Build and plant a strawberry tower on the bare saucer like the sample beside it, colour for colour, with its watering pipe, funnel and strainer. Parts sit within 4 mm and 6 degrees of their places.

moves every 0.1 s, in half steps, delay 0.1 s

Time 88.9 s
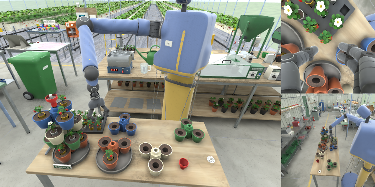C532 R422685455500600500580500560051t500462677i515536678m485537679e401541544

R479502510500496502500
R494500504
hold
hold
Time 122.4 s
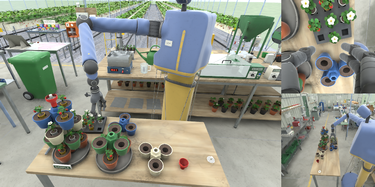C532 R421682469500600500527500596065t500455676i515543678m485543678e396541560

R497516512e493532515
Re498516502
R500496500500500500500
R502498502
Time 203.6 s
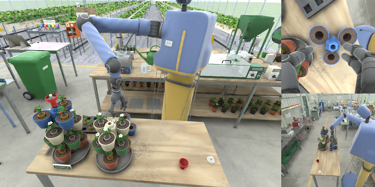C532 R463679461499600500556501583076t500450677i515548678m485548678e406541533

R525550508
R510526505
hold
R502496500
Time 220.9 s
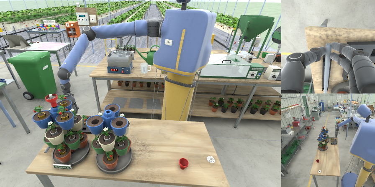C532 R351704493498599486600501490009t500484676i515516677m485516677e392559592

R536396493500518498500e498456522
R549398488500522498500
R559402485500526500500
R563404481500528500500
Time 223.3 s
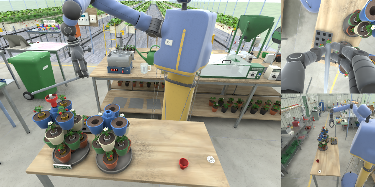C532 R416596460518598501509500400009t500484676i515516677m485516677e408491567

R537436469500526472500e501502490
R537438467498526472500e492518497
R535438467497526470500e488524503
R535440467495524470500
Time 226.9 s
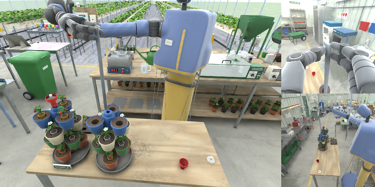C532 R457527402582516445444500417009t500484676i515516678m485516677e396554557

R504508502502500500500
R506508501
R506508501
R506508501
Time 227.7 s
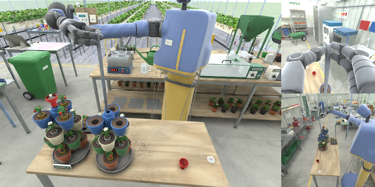C532 R457532401582516445444501417009t500484676i515516678m485516677e396556558

R504508502
R504508502
R506506501
hold
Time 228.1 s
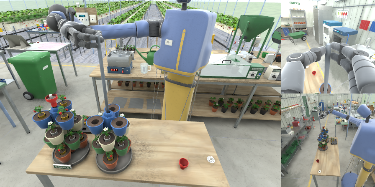C532 R457534402582516445444501417009t500484676i515516678m485516677e396557558

hold
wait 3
R504496504
hold
hold
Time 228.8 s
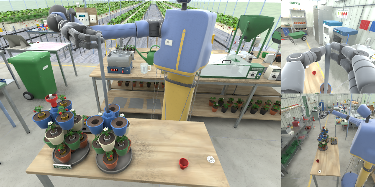C532 R457535402582516445444501417009t500484676i515515678m485516677e396557559

hold
R504524500t500518492i500484493m500484493
R504552498t500514495i500487495m500487495e499518508
R502576498t500512496i500489496m500489496
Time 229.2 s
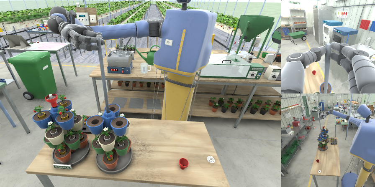C532 R457540402582516445444501417010t500483676i515515678m485516677e396560559

R502586500t500510496i500490496m500490496
R504598502502500500500t500509497i500491497m500492497
R506596501i500492497m500493497
R506596501t500508497e503540512
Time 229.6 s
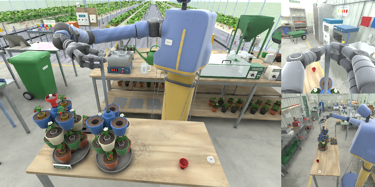C532 R457561401582516445444502417011t500482677i515515678m485516677e396569562

R504596502t500508497i500493498m500494497e503536512
R504588502i500494498e502532504
R504578500t500507497m500494498e504530502
R504560500e504524500
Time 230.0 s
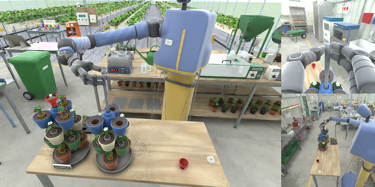C532 R457578401582516445445502417011t500482677i515515678m485516677e397575564

R504540502e502514500
R506518501m500495498e502508498
R506504501
hold
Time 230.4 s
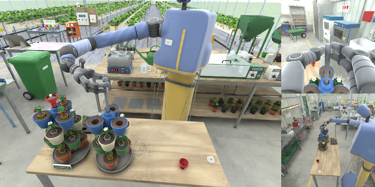C532 R457586401582516445444502417011t500482677i515515678m485516677e397579564

hold
Rm500503499
hold
hold
Rm500504500
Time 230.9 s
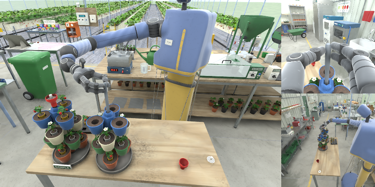C532 R457586401582517445444502417012t500483676i515516678m485518676e397579564

Rt500506498m500505501
Rm500505501
Rm500505501
Rm500505501
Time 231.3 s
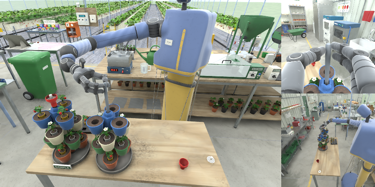C532 R457586401582517445444502417014t500483676i515516678m485523677e397579564

hold
hold
R502528502
R502560502
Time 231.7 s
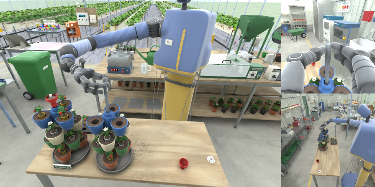C532 R457586401582517445444502417016t500483676i515516678m485527678e398579564

R500588500
R500596500
R502588502
R504570502
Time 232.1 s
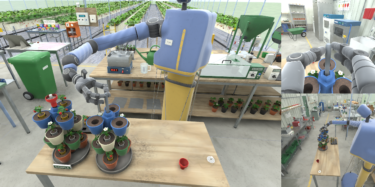C532 R456606401582516446445502417016t500483676i515516678m485527678e399588564

R504550502
R506534501
R506526501
R504526500e500508496
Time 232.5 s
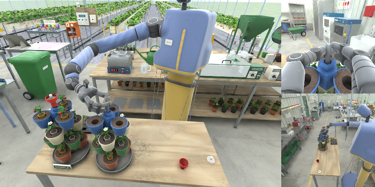C532 R456616401582516445444502417016t500483676i515516678m485527678e400591564

R502526500e498504494
R502524500
R504510500m500504500
R506504501
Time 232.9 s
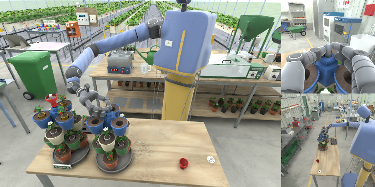C532 R456622401582517445444502417017t500483676i515516678m485529678e400593564

Rm500503499
Rm500504500
Rt500504498i500494498
Rt500501499i500498499m500500501
R504496502t500499500i500501500
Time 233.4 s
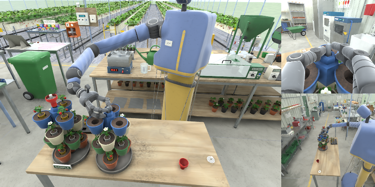C532 R456622401582517445444502417019t500483676i515517678m485534678e400593564

R504494502t500498500i500502500m500499500
Rt500496501i500503500m500502500
R504492500t500495500i500504499m500504499
R502488500t500484500i500515500m500512500
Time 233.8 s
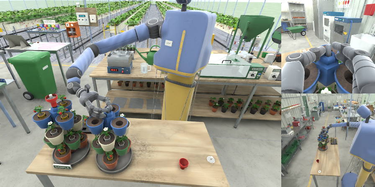C532 R456622401582517445444502417022t500481676i515519678m485533678e400593564

R504480502t500483500i500516500m500512500
R504472502m500507500
R504454500m500500499
R504436502i500503500m500496500
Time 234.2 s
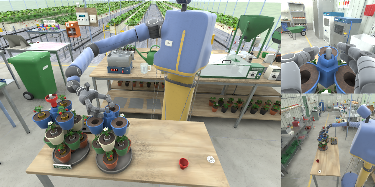C532 R456618401582517445444502417053t500463677i515535678m485544678e400591564

R505430508500498504500t500499500m500494500
R503438516502498506500m500494500
R501462538507496509500m500496500e486454519
R499490562509494515500e483450538
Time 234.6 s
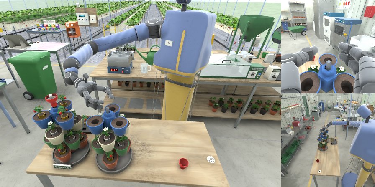C532 R456605404582520446445501416052t500462677i515537678m485538678e397584567

R493518581512490521500e483448542
R487540587514488525500e485444537
R479552584516488529500e486436527
R474558576517486531500
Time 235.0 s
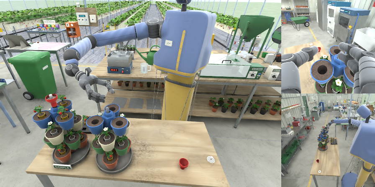C532 R454611421581537454450500413052t500462677i515537678m485537678e394572577

R472560569517486533500
R469562563517486535500
R465562557517486537500
R462562551517486537500
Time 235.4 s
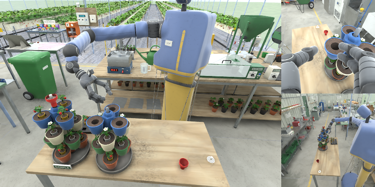C532 R446625436573559466458500409052t500462677i515537678m485537678e393562578

R462562545515486537500e501452470
R459562542515486537500e503458466
R457562538513488537500e505466465
R455566534513488537500e505474465
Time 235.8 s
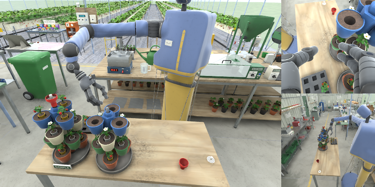C532 R437639446558579479466500406052t500462677i515537678m485537678e393554573

R452568530511488537500
R450572528511488537500
R446566525509488539500
R444574523509488539500
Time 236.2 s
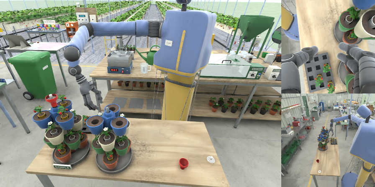C532 R425655452537592489474499403052t500462677i515537678m485537678e394551568

R441578517509488537500e508500457
R443582511507488536500e508508457
R444582507505490534500e507514461
R454580506505492530500
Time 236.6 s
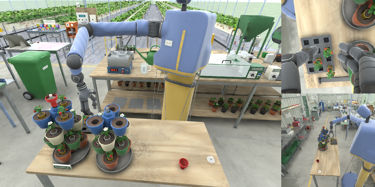C532 R411672456514599497483499401052t500462677i515537678m485537678e396552561

R470564503502494522500
R484548501501496514500
R496526500501498508500
hold
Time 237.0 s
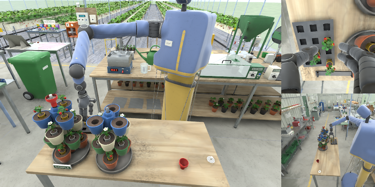C532 R405685457501600500487500401052t500462677i515537678m485537678e397556556

hold
hold
hold
R502498500
